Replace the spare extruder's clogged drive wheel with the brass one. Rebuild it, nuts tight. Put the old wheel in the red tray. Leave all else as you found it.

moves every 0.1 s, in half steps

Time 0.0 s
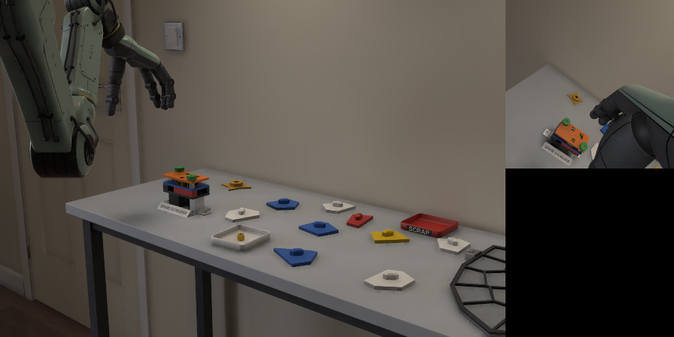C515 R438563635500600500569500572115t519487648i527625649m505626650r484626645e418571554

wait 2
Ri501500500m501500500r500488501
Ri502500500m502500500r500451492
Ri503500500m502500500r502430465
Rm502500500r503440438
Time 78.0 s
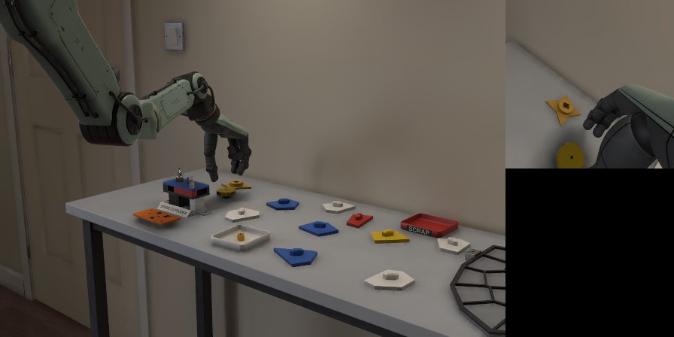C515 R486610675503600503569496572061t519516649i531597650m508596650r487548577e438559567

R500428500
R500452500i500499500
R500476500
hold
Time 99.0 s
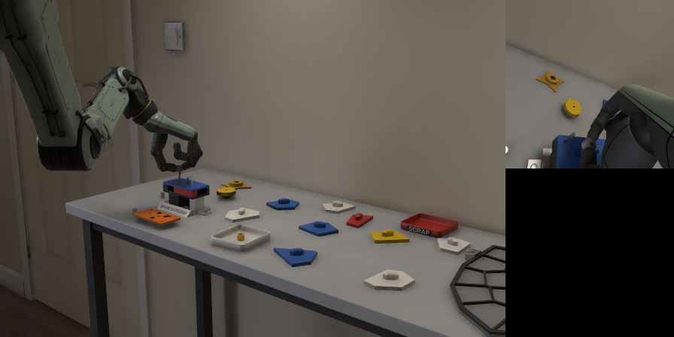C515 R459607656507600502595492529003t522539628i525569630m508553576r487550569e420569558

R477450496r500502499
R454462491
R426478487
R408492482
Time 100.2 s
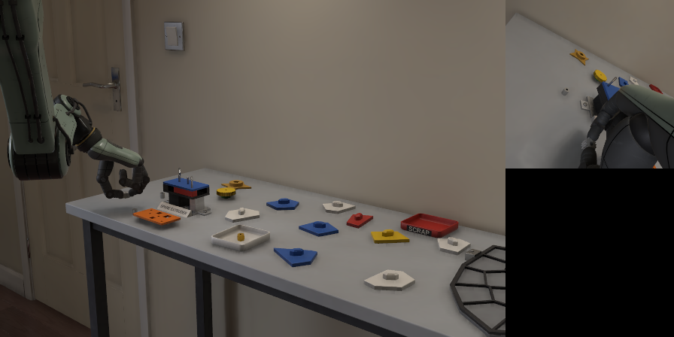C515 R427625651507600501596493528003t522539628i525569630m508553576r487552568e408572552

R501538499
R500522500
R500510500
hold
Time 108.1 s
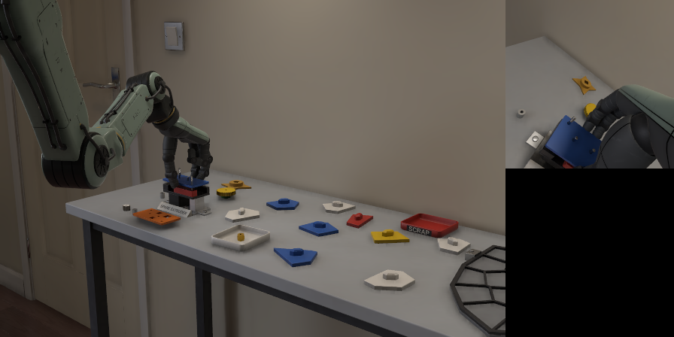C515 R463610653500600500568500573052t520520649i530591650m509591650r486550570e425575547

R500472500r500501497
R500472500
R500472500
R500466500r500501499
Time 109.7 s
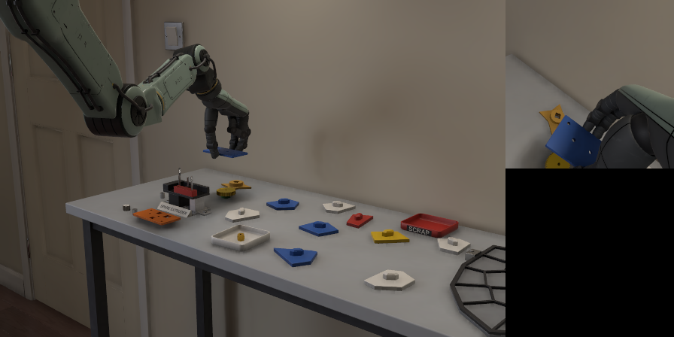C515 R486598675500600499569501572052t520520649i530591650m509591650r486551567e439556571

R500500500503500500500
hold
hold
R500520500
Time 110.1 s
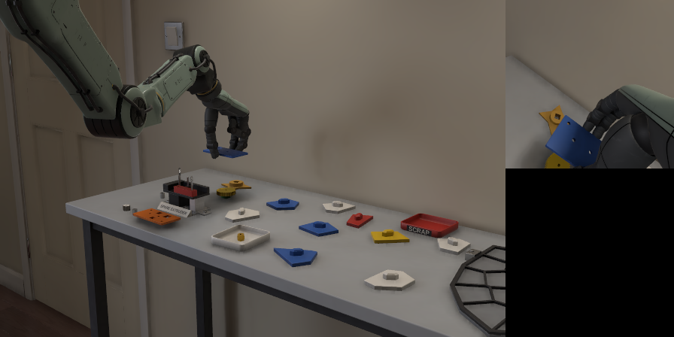C515 R486599675500600500569500572052t520520649i530591650m509591650r486551567e439557570

R500542500
R500566500
R500580500
R500576500
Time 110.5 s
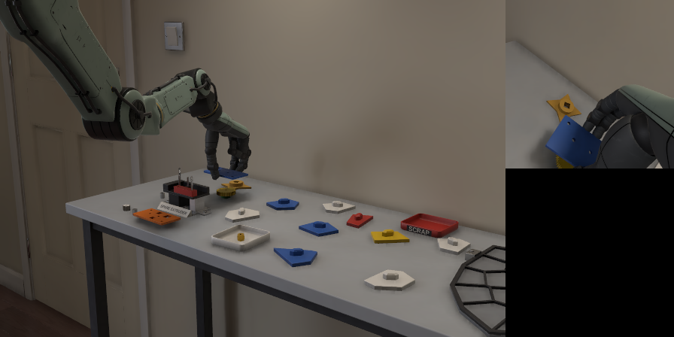C515 R486614675500600500569500572052t520520649i530591650m509591650r486551567e439558569

R500562500
R500542500
R500526500
R500512500
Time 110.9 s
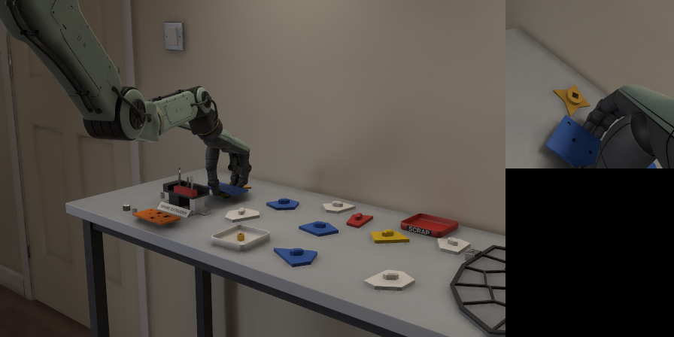C515 R486623675500600500569500572052t520520649i530591650m509591650r486551567e439557569

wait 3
Rt500505500i500497500m500497500
R500500500t501500500i500499500m500499500
Rt500499500i500501500m500501500
hold
Rt499500500i500502500m500502500
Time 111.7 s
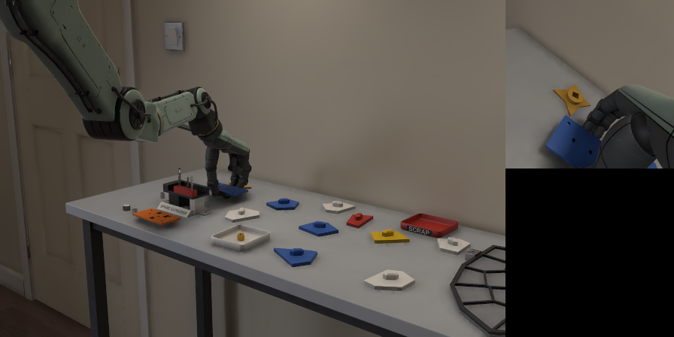C515 R486623675500600500569500572055t520518649i530592650m509592650r486551567e439557569

R500498500t500499500m500502500
R500488500t500495500i500505500m500505500r500500501
R500474500t500493500i500507500m500507500r500498506
R500458500t500495500r500499506
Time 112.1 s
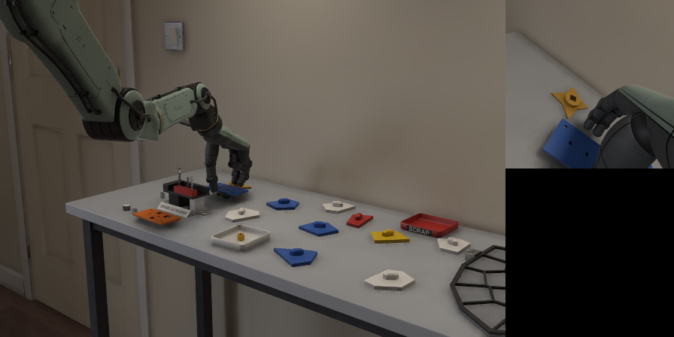C515 R486619675500600500569500572066t520513649i531598650m509598650r486550571e439558569

R500446500r500499506
R500428500r500499506
R500418500r500499506
R500432500r500499504
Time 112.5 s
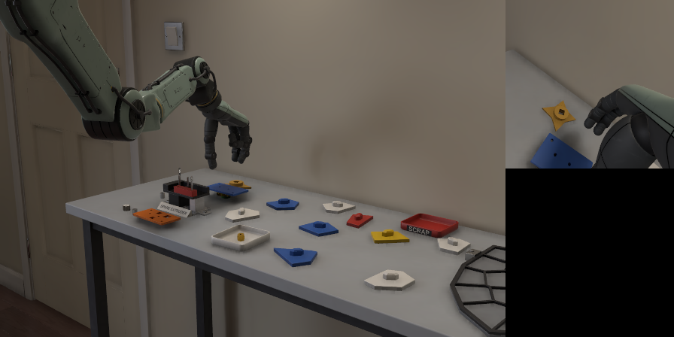C515 R486603675500600501569499572069t520512649i531600650m509600650r486549578e439558569

R500454500
R500478500
R501494501
hold
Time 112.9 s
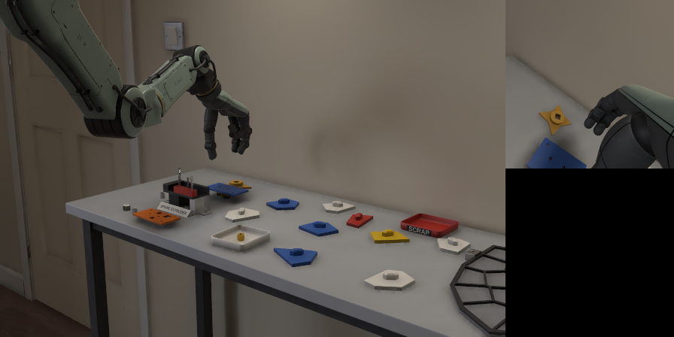C515 R486599675500600500569500572069t520512649i531600650m509600650r486548579e439557570

R500500500
hold
Rt500498501i499504501m499494498
Rt500490501i496512501m498478487
Rt500481500i493520500m498461467
Rt500479498i492520498m500461453
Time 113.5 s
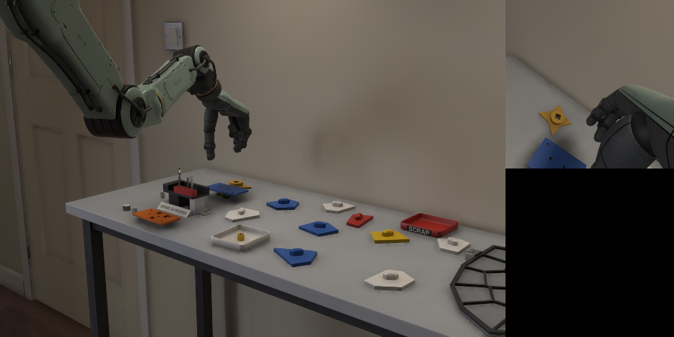C515 R486599675500600500569500572073t519502650i527613651m507576635r486548579e439557570

Rt500485498i493512497m501476455
Ri497505498m500492473
Ri498502499m501498489
Rm500500497
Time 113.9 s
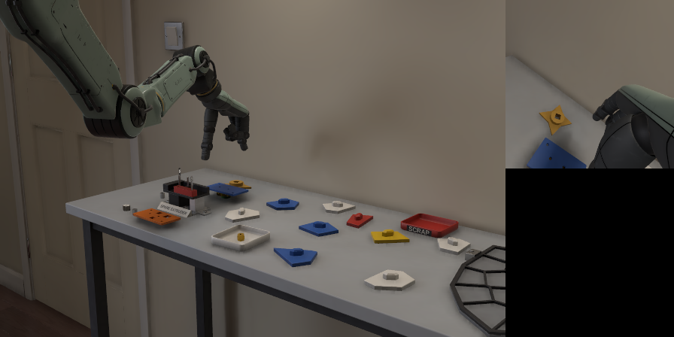C515 R486599675500600500569500572082t519487648i521625648m507553591r486548579e439557570

R500498500t500501500i499493501
R500494497t500504501i499489502m500500499
R497488492t500508501i500487501
R491486484501502501500t500510501i500489501
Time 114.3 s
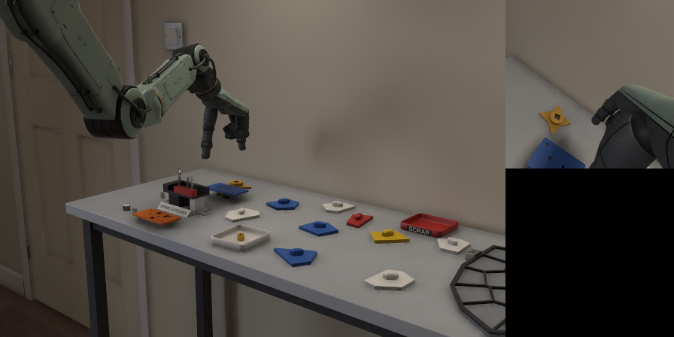C515 R486597674500600500569500572073t520491648i519614650m508552590r486548579e439557570

R486486477503502503500t500511500i500490500
R481490467505502507500t500511500i500490500
R479494460508502509500t500511500i500489500
R476498455508502509500t500511500i500489500
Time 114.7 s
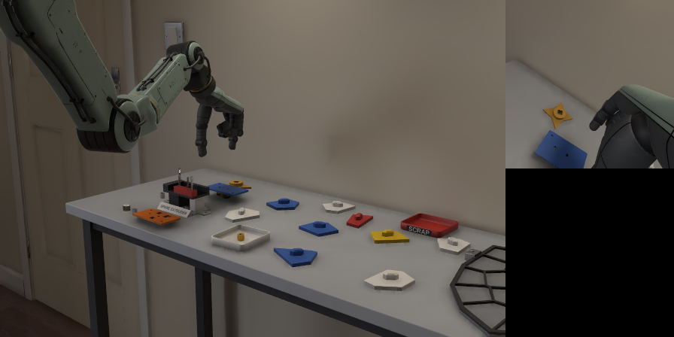C515 R482595669497600504570499571055t520504649i520603650m508552590r486548579e437563563

R475500450508502509500t500511500i500489500
R473500449508502509500t500510500i500489500
R472500451508504509500t500510500i500489500
R472502451508504509500t500510500i501489500
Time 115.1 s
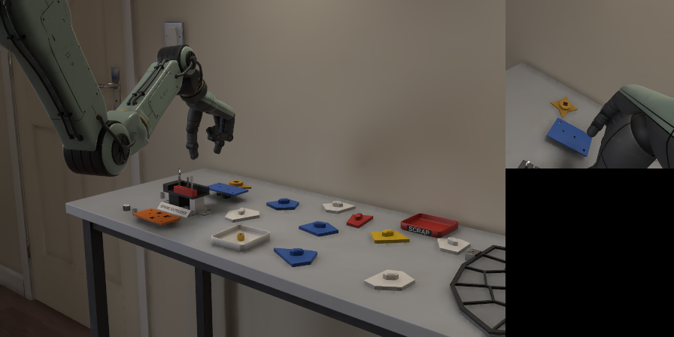C515 R475595657490599512572499570033t520518649i520588650m508552590r486548579e433571551

R473504449508502509500t500510500i500494500
R475506453508502509500t500510500i501494500
R479508460508502509500t500510500i500496500
R483512468505502507500t500504499i501492499m500500499
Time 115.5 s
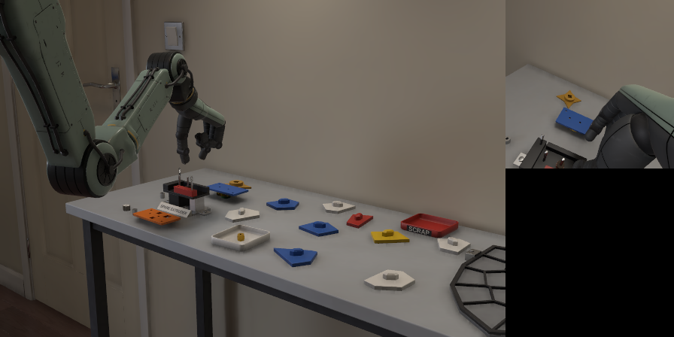C515 R469596647483597519573499568017t520530649i521579650m508552590r486548579e429577539

R486516477502502504500t500500499i500498500m500501500
R491518486500500503500t500501500
R495516493t500504499i500496499
R500508497t501514497i502486496m500500497r500500497
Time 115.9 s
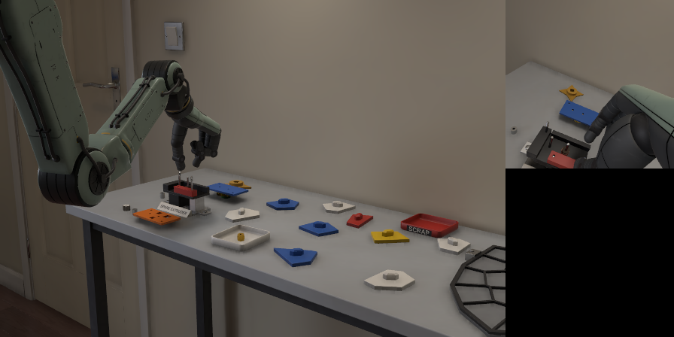C515 R466599643482596520574500568013t520533648i521576650m508553589r486548579e428579535

Rt500501500i500501500m500499500r500500501
R500500500t500500501i500502500r500500501
Rt499495502i498509502m500500502
R500502500
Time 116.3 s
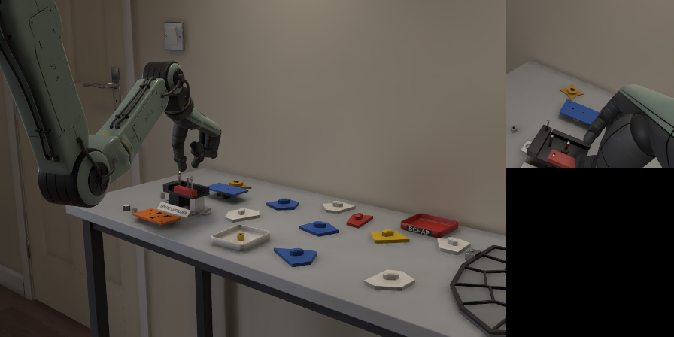C515 R466600643481596520574500568008t520536648i521574649m508552589r486548580e428579534

R500512500
R500524500
R499540499i500501500
R499548499
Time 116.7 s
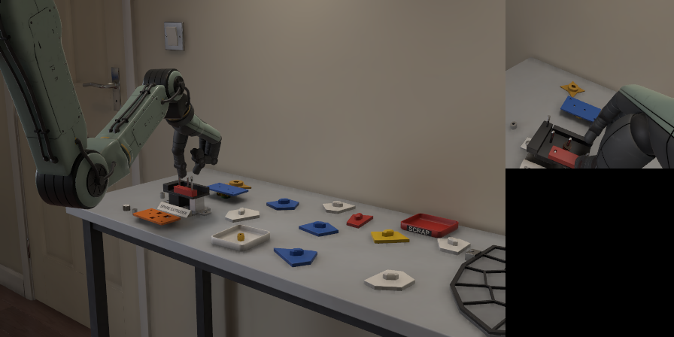C515 R466605643481596520574500568011t519535649i521577650m508553590r486548580e427579533

R500542500
R500530500
R501526499
R500524500
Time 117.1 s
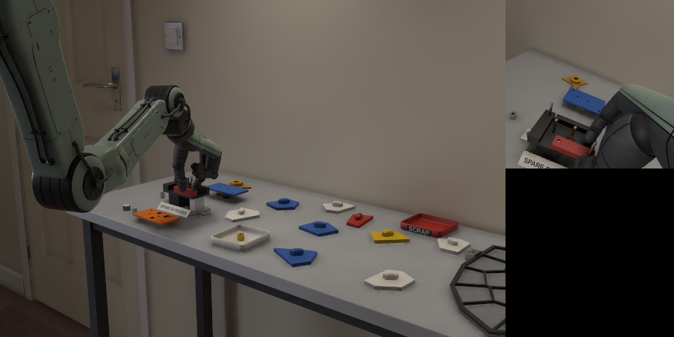C515 R466613643481596520574500568011t519535649i521577650m508553590r486548580e426580531

R499514499
R500504500
hold
hold
Rt500502500i500499500
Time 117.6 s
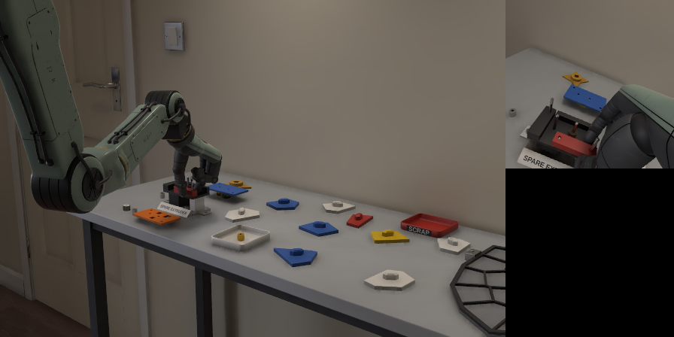C515 R466615643481596520574500568011t519535649i521577650m508553590r486548580e426580530

Rt500505500i500496500
Rt500505500
Rt500505500i500496500
Rt500502500i500496500
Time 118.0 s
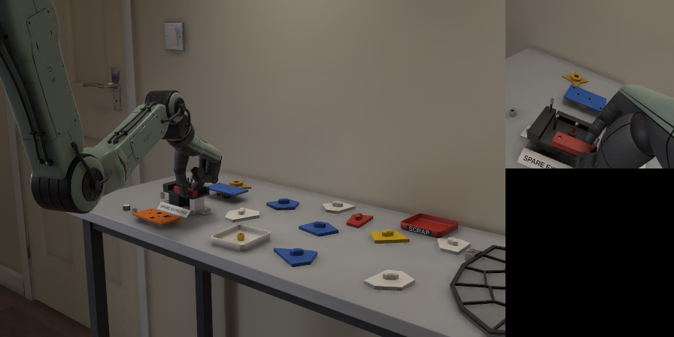C515 R466615643482596520574500568005t519539649i521573650m508553590r486548580e426580530

Rt500499500i500496500
Rt500504499i500498499m500500499
Rt501509498i501494498m500500497r500500498
Rt501514496i501491497m500499496r500500496
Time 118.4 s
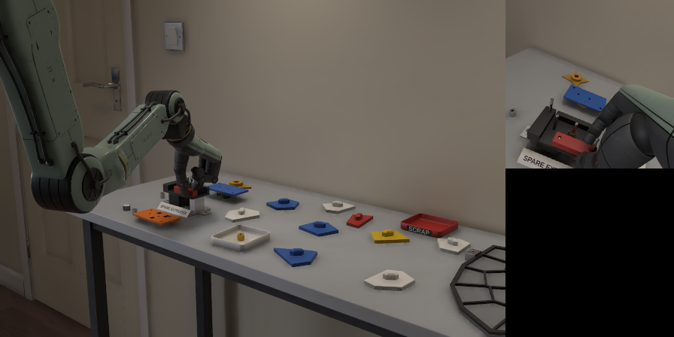C515 R466615643481596520574500568003t519540649i521572650m508553588r486549579e426580530

Rm500500496
Ri502489497m500500496r500500496
Rm500500496r500500497
R500498500m500500496r500500497
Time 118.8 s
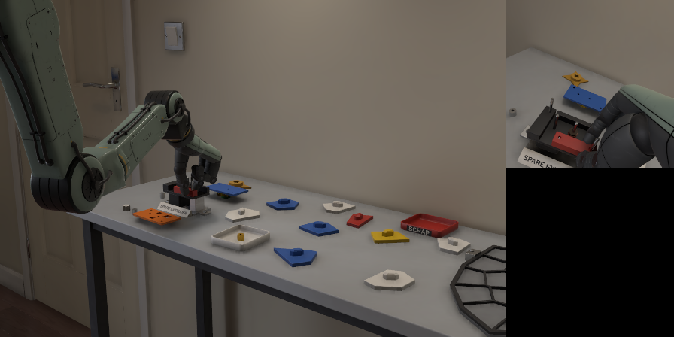C515 R466615643482596520574500568002t519541648i522571650m508553584r487549574e426580530

R500490500m500500496r500501497
R500484500
R500482500m500500496r500501497
R500484500500498500500
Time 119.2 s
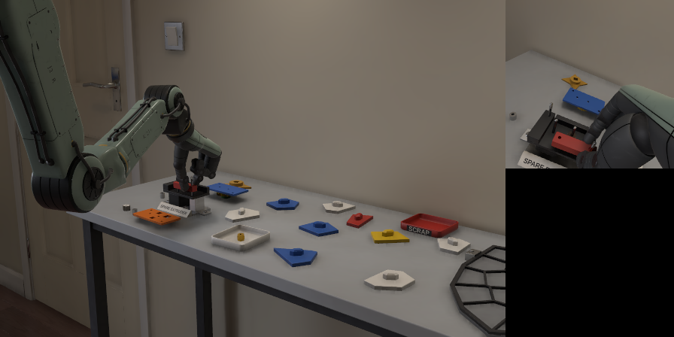C515 R466611643482596520573500568002t519541648i522572650m508553579r486550570e426580531

R500490500500490500500m500501497r500501497
R500496500500480500500
R501500501501474501500
R503500500501470501500t502511497m500500499r500501499
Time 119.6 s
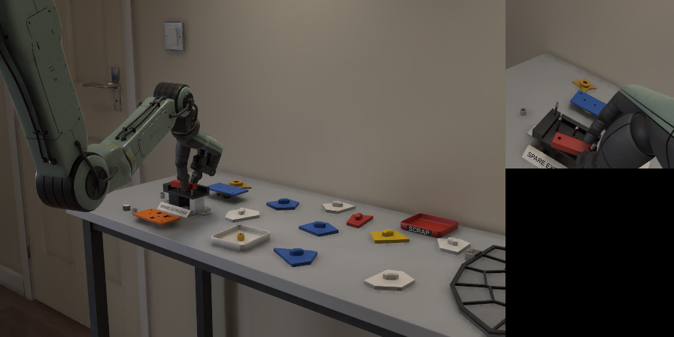C515 R466611643478596517562500579003t519541648i522571650m508554577r486551568e428580531

R501500499500472500500
R500502500500478500500
R500508500500486500500
R500512500
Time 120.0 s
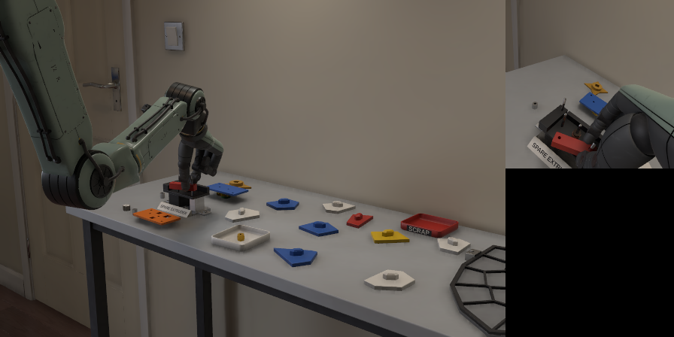C515 R466612643476596514549500587003t520541649i522571650m508554576r486551567e430579533

R500516500
R499518499
hold
R500504500
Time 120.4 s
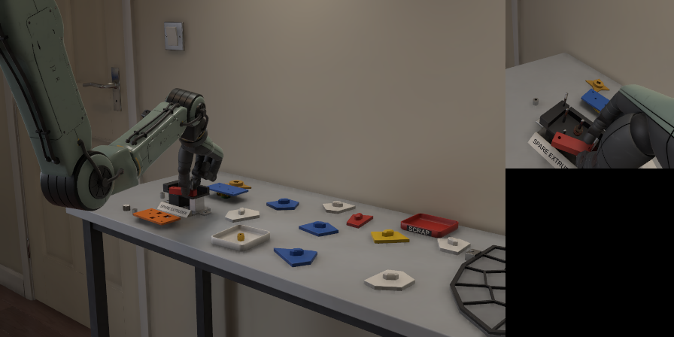C515 R466614643476596514550500587003t520541648i522571650m508554576r486551567e430579532

hold
hold
R500498500500498500500t501509498i501492498
Rt500503499i500497499
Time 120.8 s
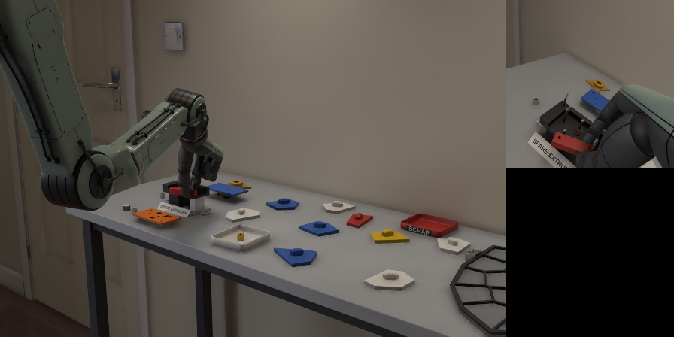C515 R466614643476596514549500587003t520541649i522572650m508554576r486551567e430579532

R500500500t500499500i500501500
hold
Rt500499500i500501500
R500498500t500499500
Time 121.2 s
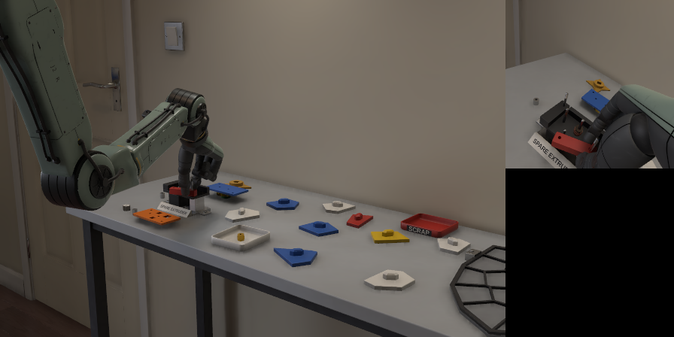C515 R466614643476596514549500587006t519539649i521574650m508554576r486551567e430579532

R500486500t500497500i499503500
R500472500t500495500i499505500m500499503r500499503
R500452500m500500505r500497507
R500438500500502500500m500497507r500497508
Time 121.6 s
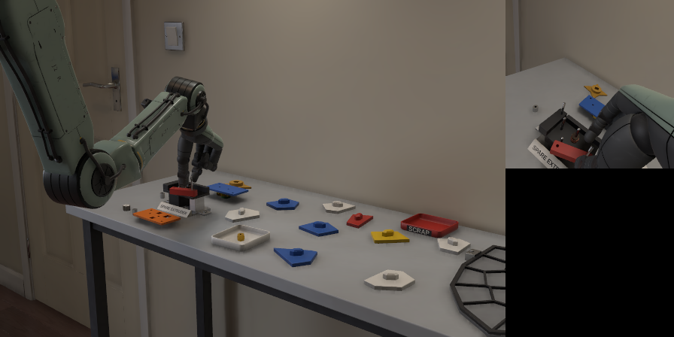C515 R466608643476596514549500587012t519535649i521578650m508553578r486550570e430579533

R499444501497512500500m500499508r500498508
R499460504496524499500m500500505r500500505
R496476507494530497500m500501505r500500504
R495490509494534497500
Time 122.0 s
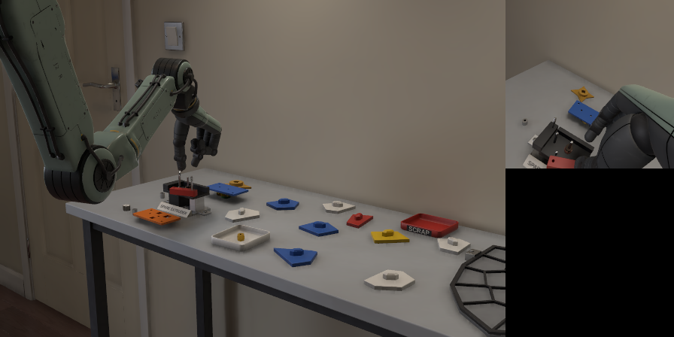C515 R466599644480597515565502576013t519534649i521579651m508552587r487548579e430578536

R498496509494536497500m500500503r500500501
R497498506494536497500m500501502
R497498506494536497500
R497498506494536497500
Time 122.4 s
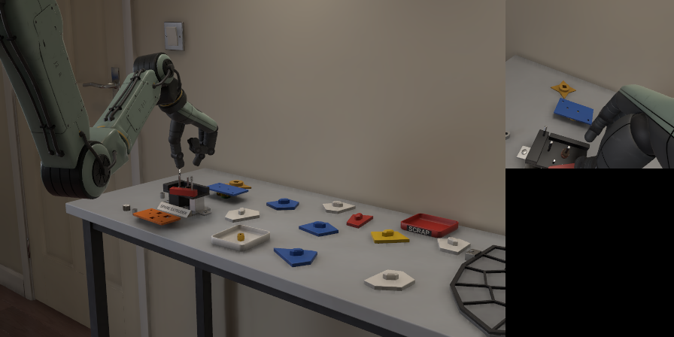C515 R466598646486598516584503555013t519534649i521579651m508553589r486548580e427577540

R497500506494536497500
R496500507493536499500
R496500507493536499500
R496500507494534497500
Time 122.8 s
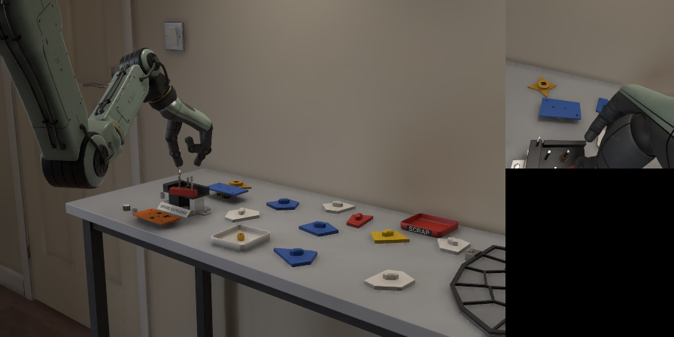C515 R465598647491598515596504529013t519534649i521579650m508553589r486548580e425574547

R498500509494534497500
R498500509493536496500
R496500507493536496500
R496500507494536497500
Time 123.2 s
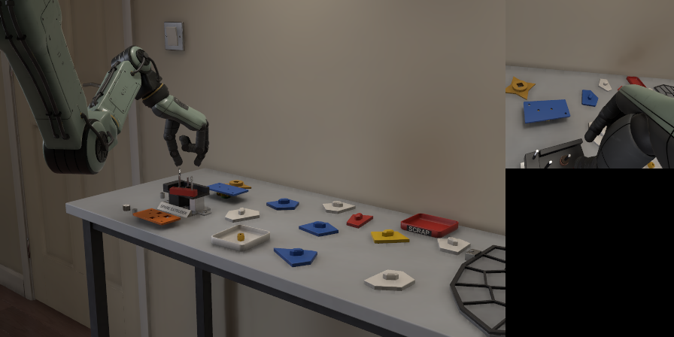C515 R465598649497599512600503501013t519534649i521579650m508553589r486548580e424570556

R497500506493536499500
R499500507493536499500
R498502509494534497500
R496504510494532497500
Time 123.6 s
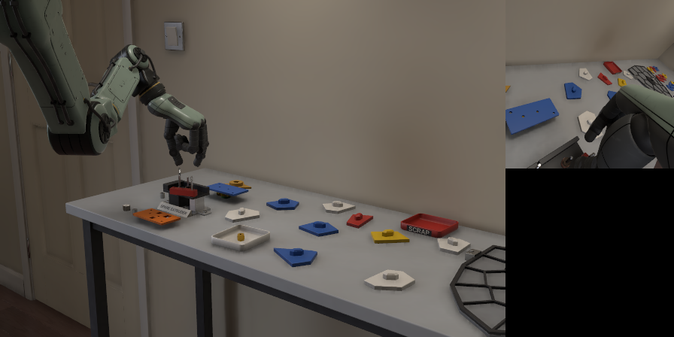C515 R464599650501600508596501473013t519534649i521579650m508553589r486548580e423564565

R498504509496526499500
R500504506497518500500
hold
hold
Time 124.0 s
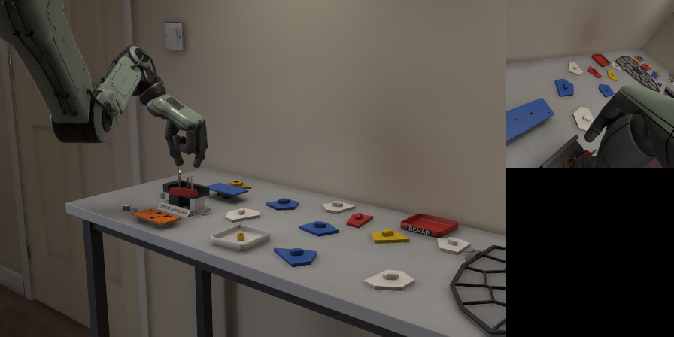C515 R464599651502600506593500463013t519534649i521579650m508553589r486548580e423559571

R500500500500500500500
hold
hold
R500512500t500502500i500497500
R497528500t500501500
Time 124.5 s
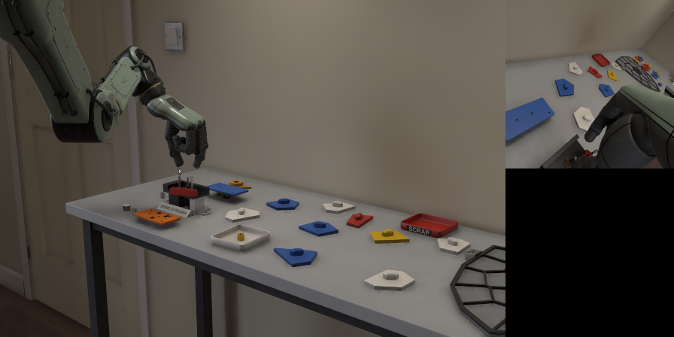C515 R464600651502600506593500463012t519534649i521578651m508553589r486548580e423559571

R497542500t501508498i501491498m500500499r500500499
R500548500t500501500i500498500m499500500r500500501
R500540500t500502499i500496499r500501500
R500530500t501509498i502490497m500500498r500501498
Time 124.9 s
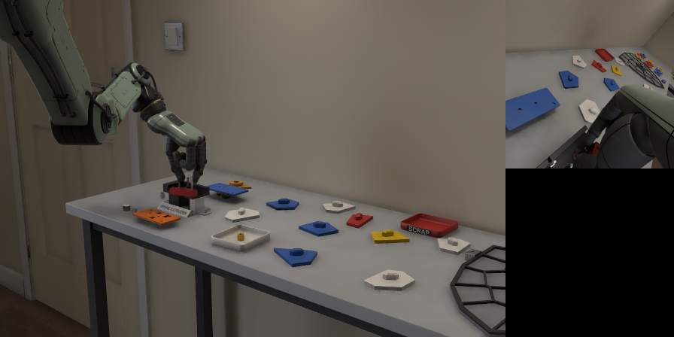C515 R464610651502600505593500463006t520538648i521573650m508553589r486548580e423560570

R500526500t500500501i500501500m500500501r501500500
R500522500t500505499i500496499m500500499r500500499
R499512499t499495501i498508502m500500502r500499501
Rt499497501i499506501
